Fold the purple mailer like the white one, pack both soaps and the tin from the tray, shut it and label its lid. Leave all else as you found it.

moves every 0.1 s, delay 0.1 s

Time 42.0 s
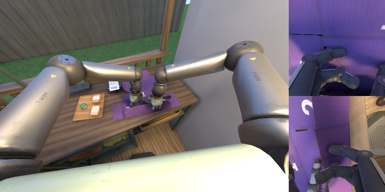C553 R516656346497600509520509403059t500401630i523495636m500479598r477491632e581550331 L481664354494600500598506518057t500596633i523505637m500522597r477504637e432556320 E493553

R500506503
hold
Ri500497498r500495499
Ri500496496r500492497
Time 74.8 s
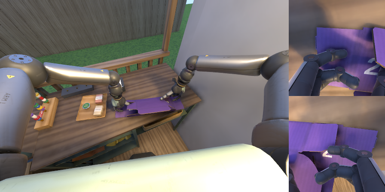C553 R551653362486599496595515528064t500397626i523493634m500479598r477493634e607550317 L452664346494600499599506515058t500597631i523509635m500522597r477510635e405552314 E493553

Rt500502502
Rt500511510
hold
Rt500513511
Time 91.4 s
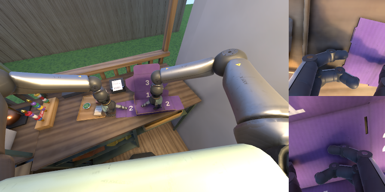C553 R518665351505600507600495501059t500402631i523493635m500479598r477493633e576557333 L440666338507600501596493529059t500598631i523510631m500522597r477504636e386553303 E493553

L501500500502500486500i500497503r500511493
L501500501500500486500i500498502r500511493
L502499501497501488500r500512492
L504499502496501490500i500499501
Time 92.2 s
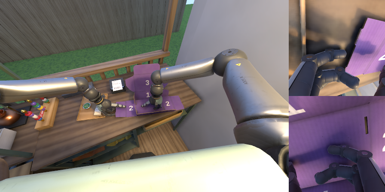C553 R518665351505600507600495501059t500402631i523493635m500479598r477493633e576557333 L440665338535593491591469528059t500599630i523507634m500522597r477509633e376557295 E493553

L506497503493505495500r500502499
L505499503497508497500r500499502
L505501503502511500500r500496504
L504501502504513501500r500494506
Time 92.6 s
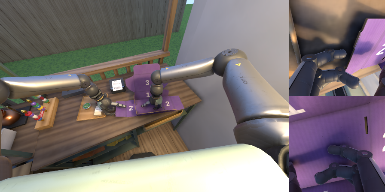C553 R518665351505600507600495501059t500402631i523493635m500479598r477493633e576557333 L441664338538590481592465520059t500599630i523507634m500522597r477509633e380557298 E493553

L503501501504514501500r500494505
L503502501504514501500r500496503
L503501502505513502500i500501499r500501499
L503498501509508505500r500503497
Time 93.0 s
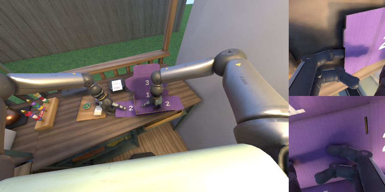C553 R518665351505600507600495501059t500402631i523493635m500479598r477493633e576557333 L442664339533592479594466499059t500599630i523507635m500522597r477503638e384555301 E493553

L504495500513502507500r500504496
L505494499514496509500i500502499
L506493499512493509500e498485497
L507495500507492508500
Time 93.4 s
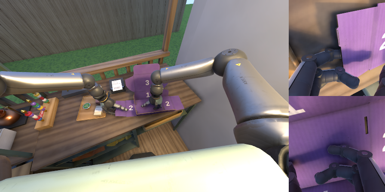C553 R518665351505600507600495501059t500402631i523493635m500479598r477493633e576557333 L443662339522597496597478493059t500599630i523507634m500522597r477506635e382551300 E493553

L507498501502491507500
L507500500499490506500i500501499
L508498500499491505500
L515488501500492505500
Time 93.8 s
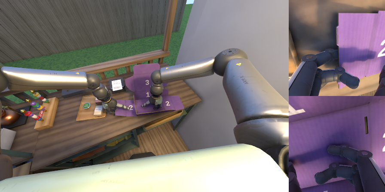C553 R518664351505600507600495501059t500402631i523493635m500479598r477493633e576557333 L445660339512599502599488506059t500599630i523507634m500522597r477507634e386548303 E493553

L522479501502492505500i500500499
L527475501505495503500
L530477500507498501500i500505496m500500502r500503499
L533479499507500501500i500511493r500507496
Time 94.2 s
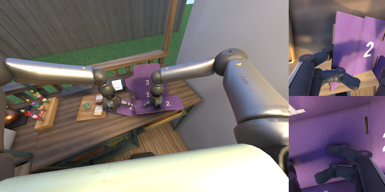C553 R518664351505600507600495501059t500402631i523493635m500479598r477494633e576557333 L453651340506600508599493515059t500599630i523500638m500522595r477502637e392544307 E493553

L536482499507501501500i500514491m500499506r500513492
L540484500506501500500i500515491m500497510
L535487500505500500500i500516489m500495512
L507489497502500503500
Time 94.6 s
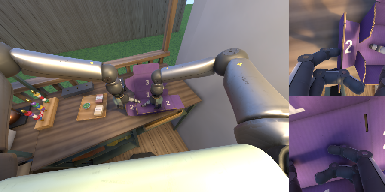C553 R518664351505600507600495501057t500403632i523493635m500479598r477495634e576557333 L467642341504599516599493514057t500599630i523504637m500524596r477504637e400538310 E493553

L475489495500499506500m500499498r500507495e493482492
L460488493499499507500m500500494e485480487
L459486493497499507500m500501495e483480485
L460485494496499507500
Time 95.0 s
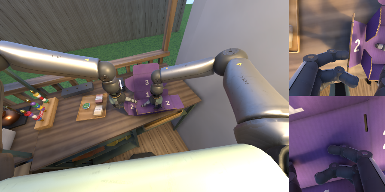C553 R518664351505600507600495501058t500403631i523493635m500479598r477495633e576557333 L456636338495599516599502515060t500599630i523511630m500521598r477513630e400533309 E493553

L465486494497499506500
L478492496498499504500m500500501
hold
L499502500
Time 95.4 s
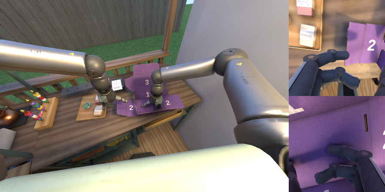C553 R518664351505600507600495501058t500403632i523493635m500479598r477495633e576557333 L444631336488599512598510517059t500599630i523512630m500522597r477514630e393528303 E493553

hold
L500501500t500488509i500495504m500499507r500493505
Lt500496504m500494512
Lt500502499m500494512
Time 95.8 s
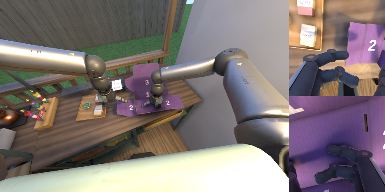C553 R518664351505600507600495501058t500403632i523493635m500479598r477495633e576557333 L444631336488599512598510517056t500595634i523510632m500521601r477511632e393528303 E493553

Lt500505496m500494511
Lm500497508
Lm500498506
Lm500498506
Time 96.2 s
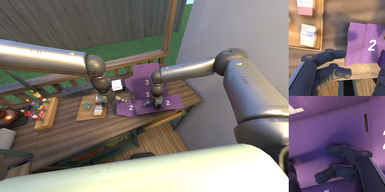C553 R518664351505600507600495501058t500403632i523493635m500479598r477495633e576557333 L444631336488598512598510517065t500598631i523507634m500515615r477507634e393528303 E493553

Lm500498506
Lm500498506
Lm500498505
Lm500498505
Lm500498505
Lm500498505
L501504500499500499500m500498505
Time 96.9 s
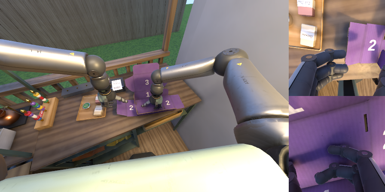C553 R518664351505600507600495501058t500403632i523493635m500479598r477495633e576557333 L444631336488598512598510517069t500598631i523507634m500512625r477507634e393528303 E493553

L504514503496499494500m500498505
L506526505493498489500m500498505
L496535503493498488500m500497505
L486540499495500490500
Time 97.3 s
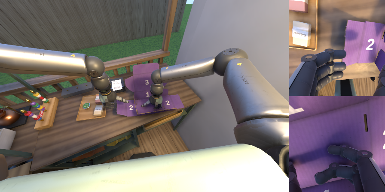C553 R518664351505600507600495501058t500403632i523493635m500479598r477495633e576557333 L446637337496600506598503518071t500598631i523507634m500509631r477507634e390533304 E493553

L488544498498500493500e487523495
L496546499
L505538501500500499500
L513526503
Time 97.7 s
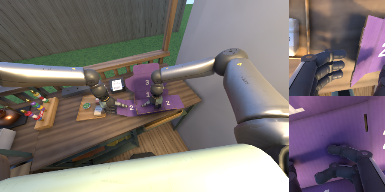C553 R518664351505600507600495501058t500403632i523493635m500479598r477495633e576557333 L442655337506600501598494518073t500598631i523507634m500507634r477507634e386545302 E493553

L518513504
L521505504
L522501504
L522501503
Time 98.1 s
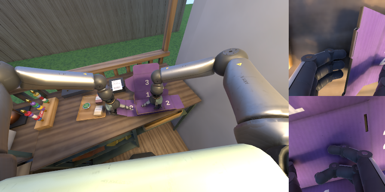C553 R518664351505600507600495501058t500403632i523493635m500479598r477495633e576557333 L449662338507600501598493518073t500598631i523507634m500507634r477507634e391550307 E493553

L522501503
L520501504501500499500
L514497503504500495500
L509492501506500492500
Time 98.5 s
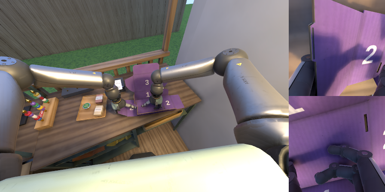C553 R518664351505600507600495501058t500403632i523493635m500479598r477495633e576557333 L458662340507600502598493518073t500598631i523507634m500507634r477507635e398551311 E493553

L506489499506500492500
L507488499505501493500
L509488501503501495500
L510489502501500496500i500501500
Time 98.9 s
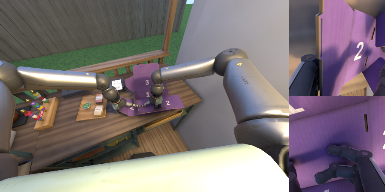C553 R518664351505600507600495501058t500403632i523493635m500479598r477495633e576557333 L462657340518598510597480516074t500598631i523506634m500507634r477507635e391551307 E493553

L510490502501500497500i500502500
L511491502501500497500i500503500m500501500
L512492502500500497500i500503499m500502500r500501499
L509493501500500497500i500503498
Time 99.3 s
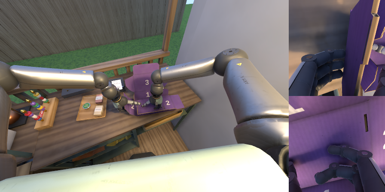C553 R518664351505600507600495501058t500403632i523493635m500479598r477495633e576557333 L467652341523597512596475516074t500598631i523507635m500506635r477507635e390549306 E493553

L490498496i500503497m500502499r500501498e488492491
L470502490500500500500m500502498
L465493489501500503500i500501497m500501499r500501500
L470480491501500506500i500499498m500499500r500500501
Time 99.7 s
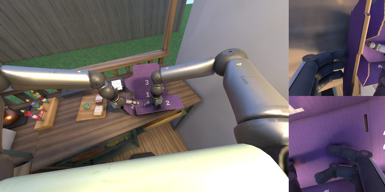C553 R518664351505600506600495501058t500403632i523493635m500479598r477495633e576557332 L463651339525596512595473516072t500598631i523509634m500508634r477508633e385548302 E493553

L478470494501500509500i500496500r500499501
L483466496500499511500i500497502
L486466497499498514500i500499502
L488469497499498516500e524462508
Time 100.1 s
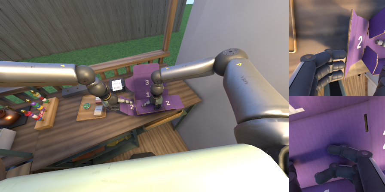C553 R518664351505600507600495501058t500403632i523493635m500479598r477495633e576557333 L452639336514598513597484516073t500598631i523507633m500507634r477507634e381539298 E493553

L488471497499498517500i500501501
L489474497498498516500e530463506
L494484498499498510500e521474503
L498495500e509488500
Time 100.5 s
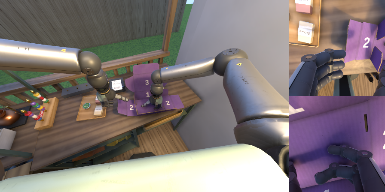C553 R518664351505600507600495501058t500403632i523493635m500479598r477495633e576557333 L446625335490599512598507519073t500598631i523507635m500507634r477507634e392524301 E493553

hold
hold
Lt500492507m500506494
Lt500497502m500512490
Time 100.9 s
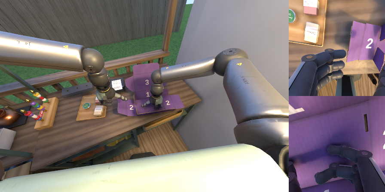C553 R518664351505600507600495501058t500403632i523493635m500479598r477495633e576557333 L445624335487598512597510520073t500598631i523507635m500507634r477507634e394521301 E493553

Lt500501499m500512489
Lt500503497m500509490
Lt500504497m500505492
Lm500503494
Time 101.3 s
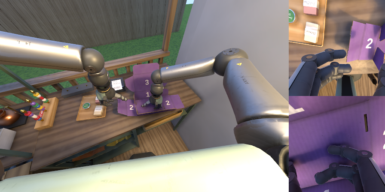C553 R518664351505600507600495501058t500403632i523493635m500479598r477495633e576557333 L445624335487598512597510520059t500596632i523507635m500519623r477507634e394521301 E493553

Lm500502494
Lt500499500m500501494
Lt500499501m500501495
Lm500501494
Lm500500495
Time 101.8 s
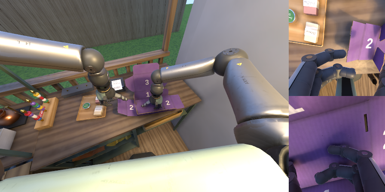C553 R518664351505600507600495501058t500403632i523493635m500479598r477495633e576557333 L445624335487598512597510520057t500598631i523507635m500523612r477507634e394522301 E493553

Lm500500495
L497503499m500500495
L484513497m500500495
L470524495m500500495
L462530494m500499495
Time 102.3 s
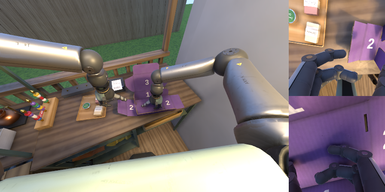C553 R518664351505600507600495501058t500403632i523493635m500479598r477495633e576557333 L442626334487598512597510520057t500598631i523507635m500523606r477507634e391523301 E493553

L462531493500501499500m500499495
L468533494500501497500m500499495
L476536496501501495500e470529480
L490537499501501495500e478530487
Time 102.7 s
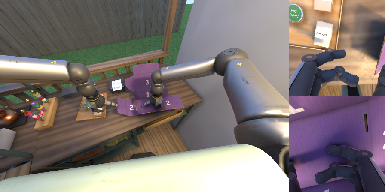C553 R518664351505600507600495501058t500403632i523493635m500479598r477495633e576557333 L427639331490599512598508519058t500598631i523507635m500522599r477507634e379532294 E493553

L504536502501501495500e492525498
L515531504502501495500e504516507
L520525505501500496500e505511508
L520518505501500495500e504510506
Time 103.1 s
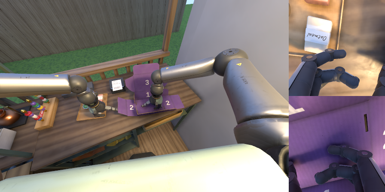C553 R518664351505600507600495501058t500403632i523493635m500479598r477495633e576557333 L427654332498599513598500518058t500598631i523507635m500522598r477507634e375545292 E493553

L520513504502501493500e500507501
L522504505503502490500
L524497506503502489500t500501499
L526491507504502490500
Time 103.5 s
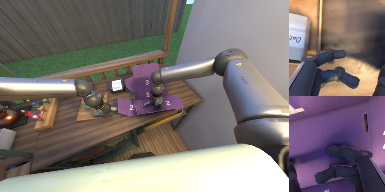C553 R518664351505600507600495501058t500403632i523493635m500479598r477495633e576557333 L437659334508598516598489516058t500597632i523507635m500522598r477507634e375550294 E493553

L527489507505501492500t500503497
L527488507505501494500t500504496
L527489507505501495500t500505496
L524493506505501496500t500503498
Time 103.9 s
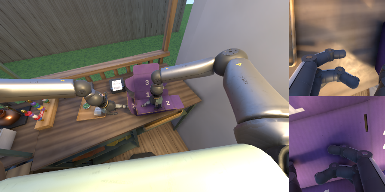C553 R518664351505600507600495501058t500403632i523493635m500479598r477495633e576557333 L448654337520595522596476513058t500598631i523507635m500522598r477507634e375551293 E493553

L522498505504501497500t500498502
L521500505503501496500t500493506
L520501505503501495500t500491507
L519501505502501494500t500494505e503501503
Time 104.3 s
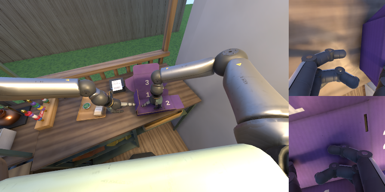C553 R518664351505600507600495501058t500403632i523493635m500479598r477495633e576557333 L458652339526593527595470510058t500598631i523507635m500522598r477507634e377552296 E493553

L519503505501502493500t500499500e502502503
L519505505501502493500t500507494e501505503
L519507505501501494500t500514488
L520506503499501497500t500516486
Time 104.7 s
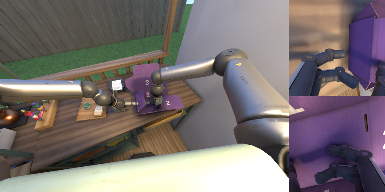C553 R518664351505600507600495501058t500403632i523493635m500479598r477495633e576557333 L467652342536589529591460507054t500593635i523507635m500522598r477507634e378555297 E493553

L520503502497500500500
L513502501t500504495
Lt500497503
Lt500491509
